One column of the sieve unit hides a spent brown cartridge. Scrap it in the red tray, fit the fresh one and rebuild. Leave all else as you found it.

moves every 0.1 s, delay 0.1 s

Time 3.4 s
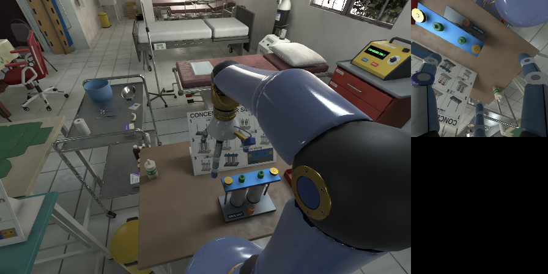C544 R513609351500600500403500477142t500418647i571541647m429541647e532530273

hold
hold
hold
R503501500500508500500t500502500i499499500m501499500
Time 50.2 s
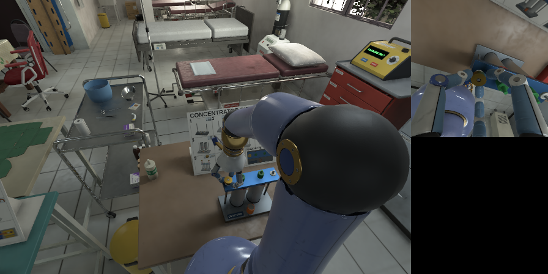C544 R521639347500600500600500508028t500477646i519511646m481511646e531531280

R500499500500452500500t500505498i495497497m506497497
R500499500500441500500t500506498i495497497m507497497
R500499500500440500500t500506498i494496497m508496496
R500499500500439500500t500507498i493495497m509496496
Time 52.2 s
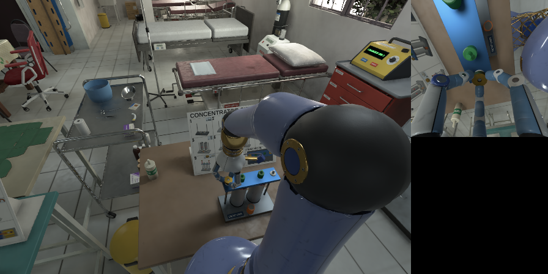C544 R521639347500600500465500406024t500480645i517511645m483510646e532531280

Rt500499500i501500500m500501500
R501500501500500500500t500499500i502501500m500501500
R501500500500502500500t500498500i502500500m499501500
R501500500500502500500t500498500i502501500m499501500
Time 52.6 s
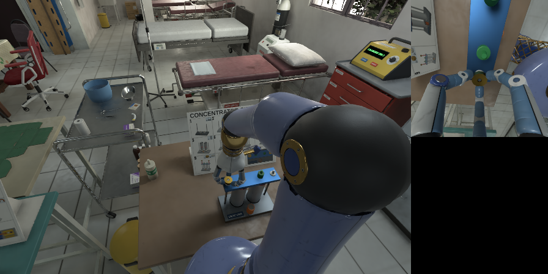C544 R521639347500600500484500401028t500478646i518512646m481511646e532531280

hold
Rm500501499
hold
R500499500500504500500
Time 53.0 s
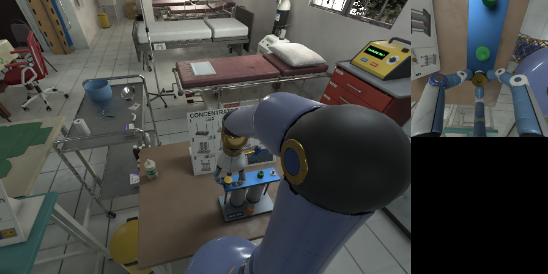C544 R521639347500600500483500401032t500476646i520513646m480512646e532531280

R500496500500525500500
R500492500500547500500
R500489500500559500500
R500488500500560500500t500499500i501500500m498500500
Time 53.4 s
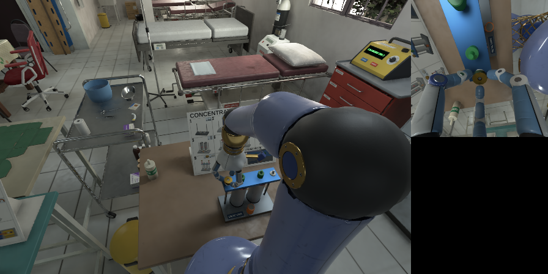C544 R521636347500600500432500427032t500476646i520513646m480513646e531531278

R500491500500561500500t500498501i502500501m498500501
R500497500500561500500i502500501
R500500500500561500500t500498501i502500501m499501501
R500500500500561500500t500499500
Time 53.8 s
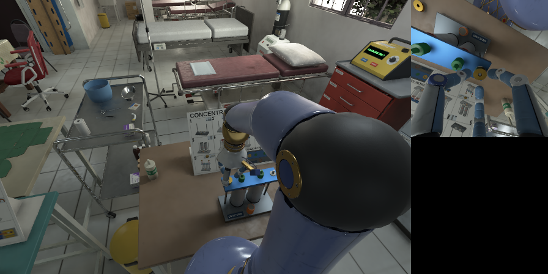C544 R521634347500600500400500507035t500474647i522513647m478513647e530531277

R500500500500561500500i501500500
R500500500500561500500
R500500500499561500500
R500500500500561500500m499500500
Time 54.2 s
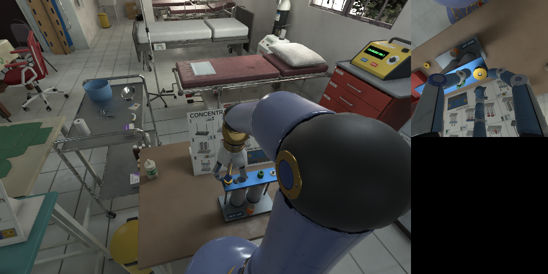C544 R521634347500600500444500583036t500474646i523513647m478514647e530531277

R500500501500561500500
R500500500500561500500
R500500500500561500500
R500501500500560500500
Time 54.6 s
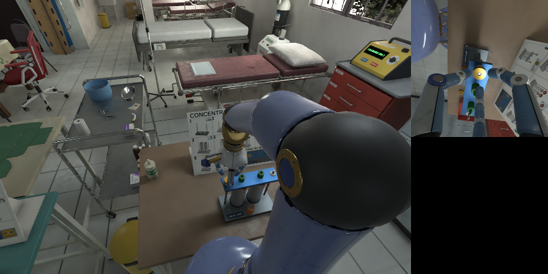C544 R521634347500600500529500596037t500474646i523513647m477513647e530531277

R500505500500561500500
R500510500500561500500
R500511500500561500500
R500510500501557499500t500502500i497499500m503498500
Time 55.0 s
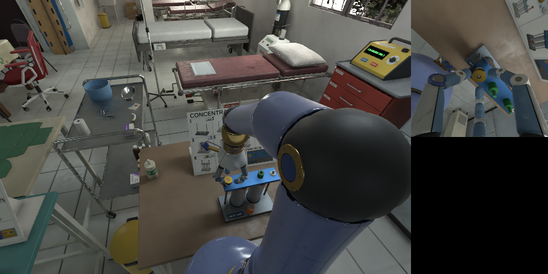C544 R521637347500600500593500537037t500474646i523513647m477513647e531531279

R500506500500535499500t500505500i496497500m505497500
R500501500500512500500i496497500
R500499500500500500500t500505500i496497500m504497500
R500500500501494500500t500502499i497499498m503498498
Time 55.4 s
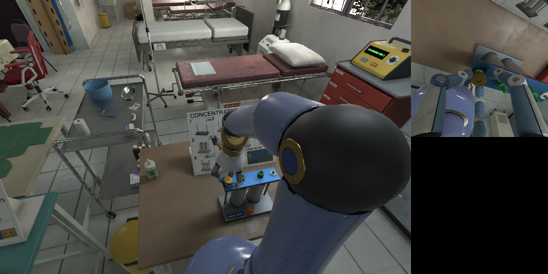C544 R521639347500600500600500507028t500478647i519510647m481511647e532531280

R500500500500473500500t500505497i493497496m507496496
R501500500500452500500t500507496i491495495m510494494
R500499500500441501500t500508497i492494496
R500499500500439501500t500509496i491493495m511496495
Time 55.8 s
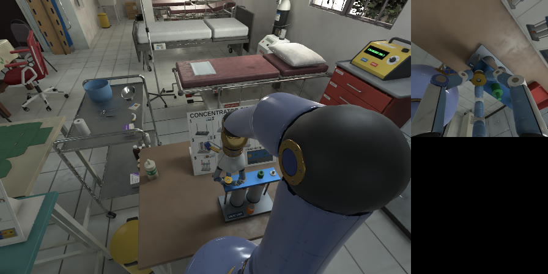C544 R521639347500600500579500562025t500479646i517510645m482509645e531531280

R500499500500439500500t500510496i490492495m513495495
R501499500500439500500i489491494m513494494
R501499500500439500500
R501499500500439500500i488492494e504500501
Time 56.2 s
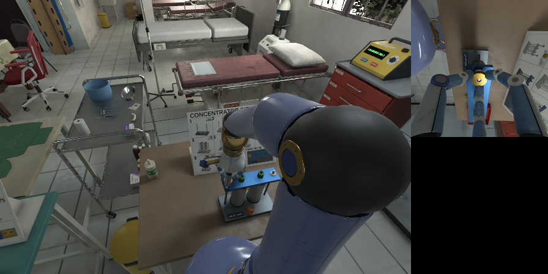C544 R521639347500600500501500600024t500479646i517509645m484509645e531531280

R500499500500439500500
R501499500499437500500
R501499500500437500500
R501499500500439500500
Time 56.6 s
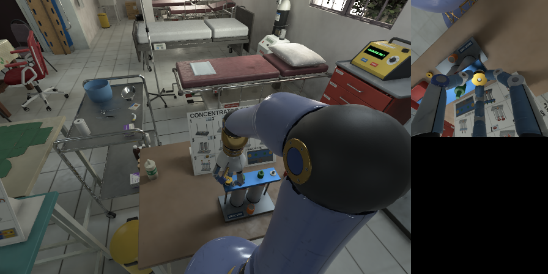C544 R521639347500600500422500563024t500479646i518510646m484510645e533531280

R501499499500439500500
R501499500500439500500
R501499500500439500500
R501499500500439500500i487490493
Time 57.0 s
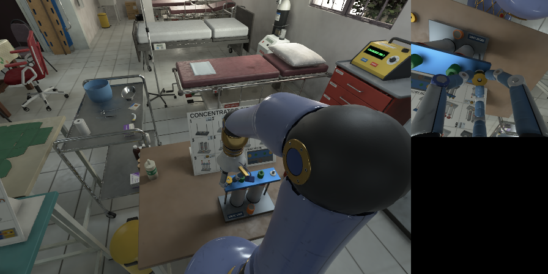C544 R521639347500600500402500479024t500480645i517510646m483510645e533531280

R501499500500439500500
R501499500500439500500
R501499500500439500500
R501499501500443500500t500507497i491493495m509495496
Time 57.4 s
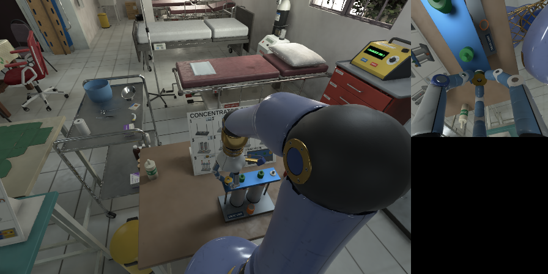C544 R521639347500600499456499410024t500480646i517510646m483510646e533531280

R501499501500465500500t500502499i497498499m503498499
R501499501500488500500t500499500i501500500m500501500
R501500501501500500500t500499500i502500500m500501500
R501499500501507500500t500498500i502500500m499501500
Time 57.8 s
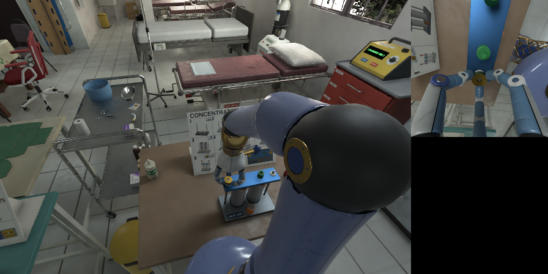C544 R521639347500600500485500401028t500479646i518511646m481512646e533531280

R501496500500527500500t500497500i502501500
R500492500500548500500t500498500m499500499
R499489500500558500500
R500488500500561500500i502501500m499500499
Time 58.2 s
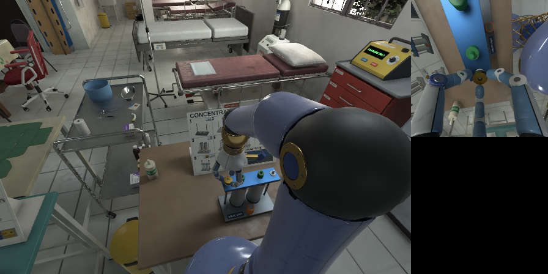C544 R521636347500600500432500426031t500476646i520512646m480512646e531531278

R500492500500561500500t500498500m498501500
R500497500500561500500t500498501i502501500m498501501
R500499500499561500500
R500500500499561500500
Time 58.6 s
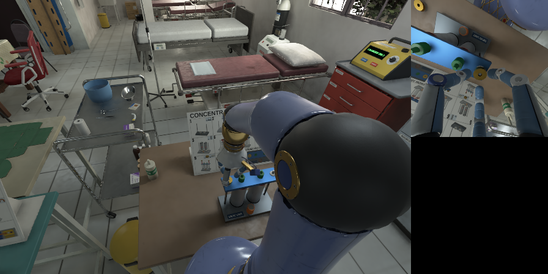C544 R521633347500600500400500507036t500474646i522513646m478513646e530531277

R500500500500561500500t500499500m499500500
R500500500500561500500
R500500500500561500500
R500500500500561500500
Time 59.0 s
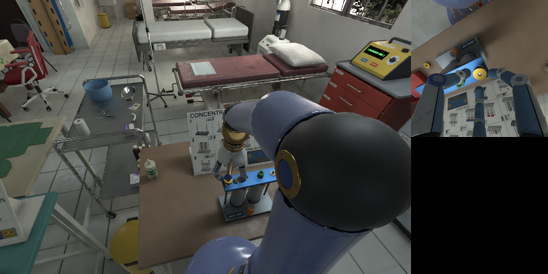C544 R521634347500600500444500583037t500473646i522513646m477513646e530531277

R500500500500561499500
R500500500500561500500
R500500500500561500500
R501501500500561500500
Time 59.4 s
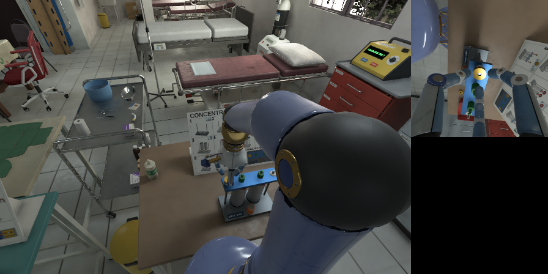C544 R521634347500600500529500596037t500473646i522513646m477513646e530531277

R500505500500561500500
R500510500500561500500
R500511500500561499500
R500510500501556499500t500503500i499499500m502499500e509501506
